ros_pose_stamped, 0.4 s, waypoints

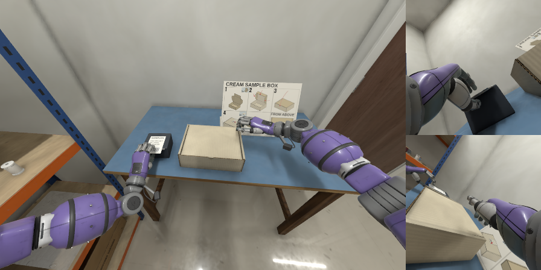R 629 -250 114, 36 44 -82, 51 64 57, 0, tips 64 96 80, 23 80 105, 5 84 111, -13 78 105. L 596 174 79, 90 -10 -42, -41 4 -91, 25, tips 15 -27 124, 21 -67 125, 4 -67 125, -12 -68 122. Base. Head -6 41. Camera 167 -9 532, 75 -8 -66, -10 -99 0
right_pose: {position: {x: 0.6295, y: -0.2498, z: 0.1135}, orientation: {x: 0.317, y: 0.900, z: 0.281, w: 0.103}}
right_gripper: {position: 0.0000}
right_thumb: {thumb_x: 0.0640, thumb_y: 0.0960, thumb_z: 0.0801}
right_index: {index_x: 0.0228, index_y: 0.0804, index_z: 0.1049}
right_middle: {middle_x: 0.0046, middle_y: 0.0844, middle_z: 0.1108}
right_ring: {ring_x: -0.0129, ring_y: 0.0782, ring_z: 0.1053}
left_pose: {position: {x: 0.5963, y: 0.1742, z: 0.0786}, orientation: {x: -0.563, y: 0.626, z: -0.403, w: 0.360}}
left_gripper: {position: 0.0253}
left_thumb: {thumb_x: 0.0153, thumb_y: -0.0267, thumb_z: 0.1244}
left_index: {index_x: 0.0209, index_y: -0.0669, index_z: 0.1252}
left_middle: {middle_x: 0.0043, middle_y: -0.0670, middle_z: 0.1253}
left_ring: {ring_x: -0.0121, ring_y: -0.0681, ring_z: 0.1217}
base: {forward: 0.0000, left: 0.0000, turn_left: 0.000}
head: {pan: -0.105, tilt: 0.714}

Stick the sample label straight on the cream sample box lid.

right_pose: {position: {x: 0.6293, y: -0.2497, z: 0.1136}, orientation: {x: 0.317, y: 0.900, z: 0.281, w: 0.103}}
right_thumb: {thumb_x: 0.0641, thumb_y: 0.0960, thumb_z: 0.0801}
right_index: {index_x: 0.0231, index_y: 0.0801, index_z: 0.1050}
right_middle: {middle_x: 0.0046, middle_y: 0.0844, middle_z: 0.1107}
right_ring: {ring_x: -0.0133, ring_y: 0.0775, ring_z: 0.1053}
left_pose: {position: {x: 0.5973, y: 0.1741, z: 0.0786}, orientation: {x: -0.563, y: 0.626, z: -0.402, w: 0.359}}
left_gripper: {position: 0.0165}
left_thumb: {thumb_x: 0.0153, thumb_y: -0.0317, thumb_z: 0.1244}
left_index: {index_x: 0.0209, index_y: -0.0629, index_z: 0.1252}
left_middle: {middle_x: 0.0043, middle_y: -0.0620, middle_z: 0.1253}
left_ring: {ring_x: -0.0121, ring_y: -0.0631, ring_z: 0.1217}
head: {pan: -0.102, tilt: 0.714}
